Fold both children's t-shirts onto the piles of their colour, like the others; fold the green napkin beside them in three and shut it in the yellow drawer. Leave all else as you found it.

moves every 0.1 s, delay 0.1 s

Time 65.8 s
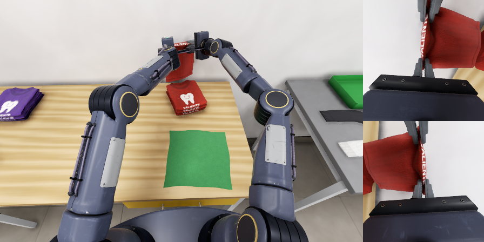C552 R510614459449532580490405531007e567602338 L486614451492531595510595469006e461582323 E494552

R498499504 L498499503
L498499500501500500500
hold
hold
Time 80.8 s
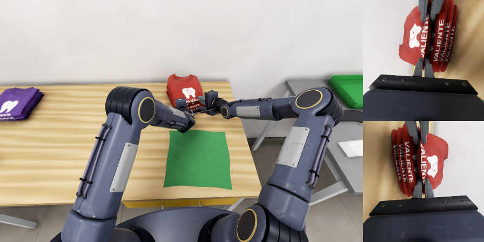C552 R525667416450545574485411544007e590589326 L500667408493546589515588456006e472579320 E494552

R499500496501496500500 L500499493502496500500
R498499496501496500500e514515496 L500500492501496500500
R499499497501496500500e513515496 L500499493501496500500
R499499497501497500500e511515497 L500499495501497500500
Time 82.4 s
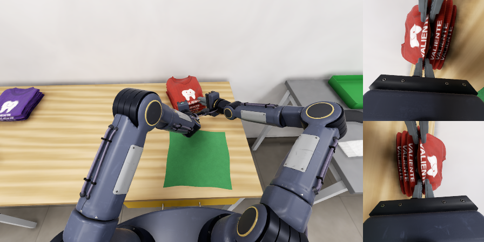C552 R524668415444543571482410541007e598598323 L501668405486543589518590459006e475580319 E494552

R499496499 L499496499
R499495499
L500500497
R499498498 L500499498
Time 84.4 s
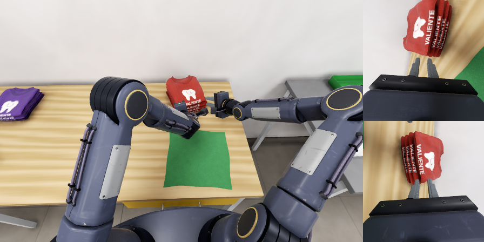C552 R534658402455553572487417554021e591569314 L497658391485554583524583450020e467563311 E494552

R510489486489512498500 L482489489490497496500
R510489486489512498500 L484489489490497496500
R510488486490512498500 L482488489490497495500
R510488485490512498500 L483488489491497495500
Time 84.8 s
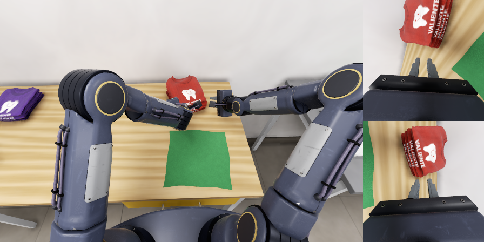C552 R539653397469565569496426567021e579555308 L490653387485566574531574440020e457556307 E494552

R510488485489512498500 L482488489491496496500
R510488485489512498500 L483489488491496496500
R510488485490512498500 L483488488490497496500
R509488486490511498500 L484488488491497496500
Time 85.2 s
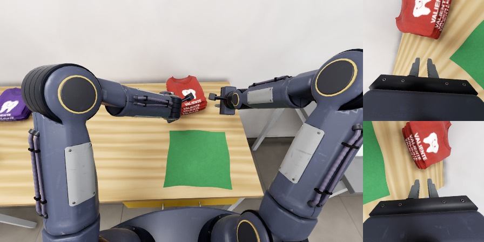C552 R543648391482576563507437578021e566546301 L483648383487576563539563433020e448552303 E494552

R509489487491510498500 L485489490492497496500
R508490488492509499500 L487491491492498497500
R506493491494507499500 L490493493494499498500
R504495494496505499500 L494495494496499498500
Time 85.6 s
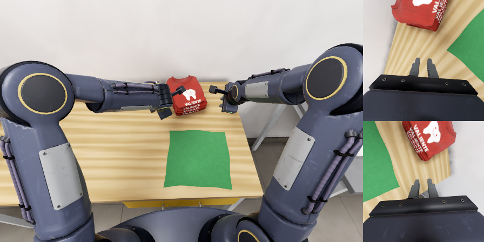C552 R547644386492583554518448583021e560542296 L477644379489584553544552427020e440550300 E494552

R502497496498503499500 L497497497
hold
hold
hold
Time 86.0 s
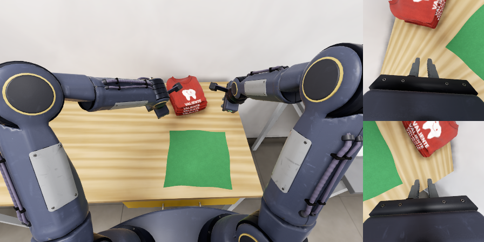C552 R548643385495585552521450584021e558541296 L476643378489585551545550426020e439550299 E494552

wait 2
R499500500
hold
R500500500
hold
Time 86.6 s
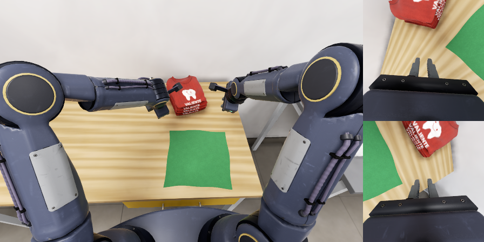C552 R548644385495585552521450584021e558541296 L476643378489585551545550426020e439550299 E494552

hold
hold
B500504500
B500509499
B500516499
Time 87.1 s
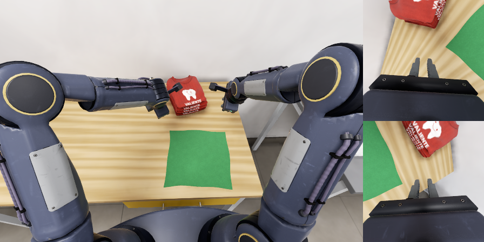C552 R548644385495585552521450584021e557541296 L476643378489585551545550426020e438550299 E494552

B501523499
B501530499
B501536498
B501541497
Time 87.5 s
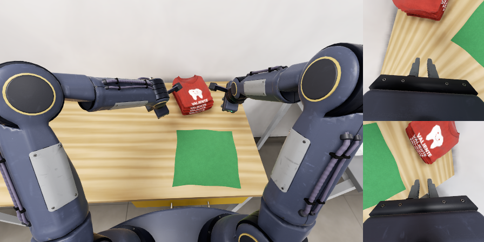C552 R548644385495585552521450584021e558541296 L476643378489585551545550426020e438550299 E494552

L500499498 B502548497
B502552497
B502557497
B502561497
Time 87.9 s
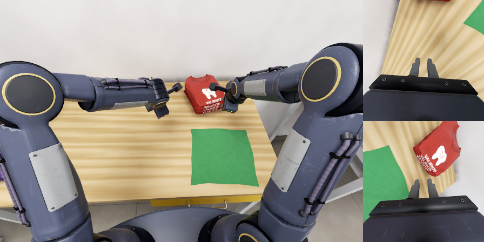C552 R548644385495585552521450584021e558541296 L476643378489585551545550426020e438550299 E494552

B502565496
B502569496
B502570496
B502573496
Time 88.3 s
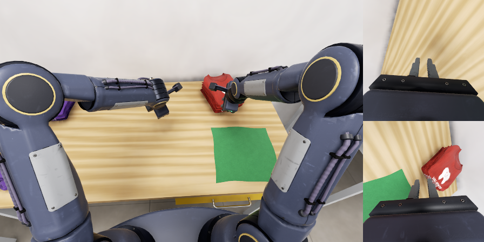C552 R548644385495585552521450584021e558541296 L476643378489585551545550426020e438550299 E494552

B502574496
B502574496
B502576496
B502574496
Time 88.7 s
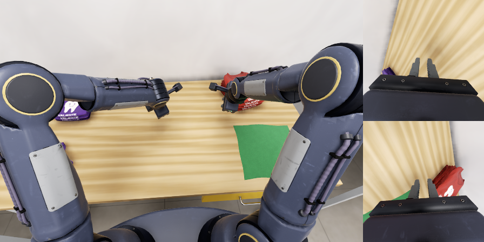C552 R548644385495585552521450584021e558541296 L476643378489585551545550426020e439550299 E494552

B503573496
B503570496
B502568496
B502566496
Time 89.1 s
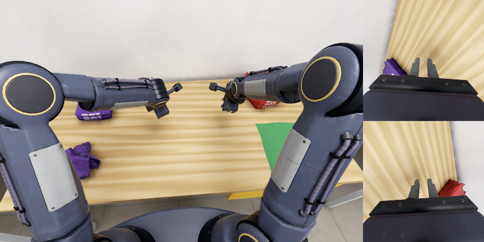C552 R548644385495585552521450584021e558541296 L476643378489585551545550426020e438550299 E494552

B502561496
B502558497
B501554497
B501547497
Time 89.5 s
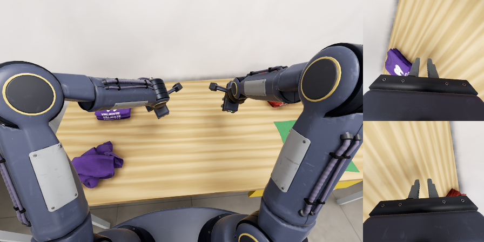C552 R548643385495585552520449584021e559541296 L476643378490585551545550426020e439550299 E494552

B501543497
B501537498
B501530499
B501524499
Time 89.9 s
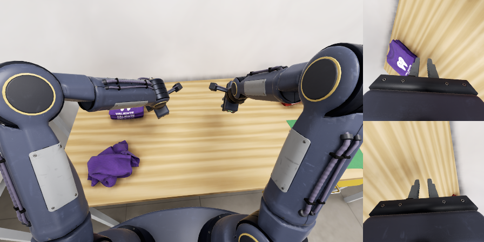C552 R548643385495585552520449584021e559541296 L476643378490585551545550426020e439550299 E494552

B501517499
B500510499
hold
hold
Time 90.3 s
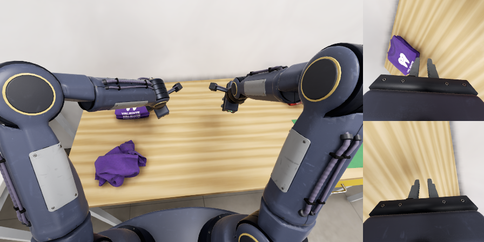C552 R548644385495585552521449584021e558541296 L476643378490585551545550426020e439550299 E494552

hold
hold
hold
E503502
E520509
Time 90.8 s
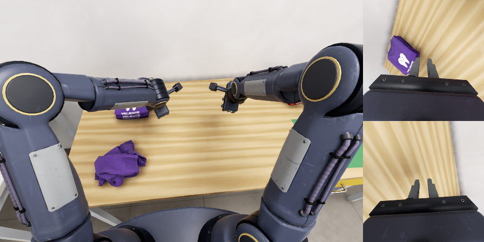C552 R548644385495585552521450584021e558541296 L476643378489585551545550426020e439550299 E494552

E546521
E567530
E568531
E548521
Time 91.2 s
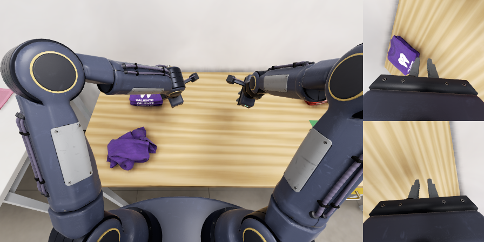C558 R581642372506585552539450577021e571539283 L509642381501585552528550418020e455548313 E507558

hold
hold
hold
hold
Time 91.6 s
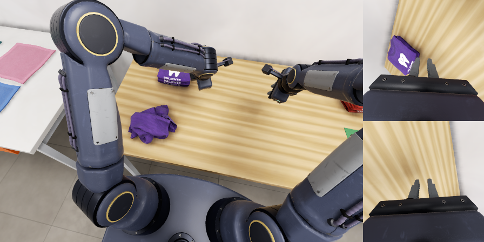C560 R593641365511585552545450573021e575539277 L522641380505585552520550416020e462547317 E512560

hold
hold
R490501497499499500518 L491498499499500500519
R479502495497498501500 L482497500498500499500
R466504492495497502500 L471496500497499499500
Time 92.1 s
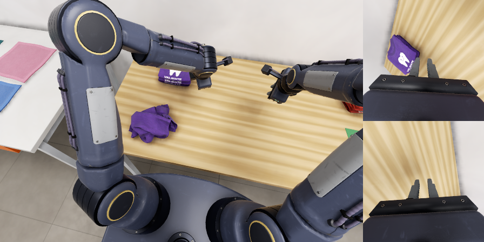C560 R589642364510586550545451575021e574538277 L519640380506586551521549415020e459546316 E512560

R458505490494496503500 L463495501496499499500
R454506489493495503500 L460495501495499499500
R453506490493495503500 L459495501495499498500
R454506490493495502500 L460495501495499498500
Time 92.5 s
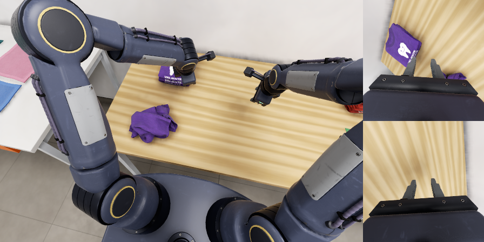C560 R571644360503591542541461582039e568537278 L503639381507589545523542412039e447544313 E512560

R455506489493495503500 L460495500495499499500
R454506489493495503500 L460494500496499499500
R454506489493496503500 L460494501496499499500
R454506489493496503500 L460494501495499499500
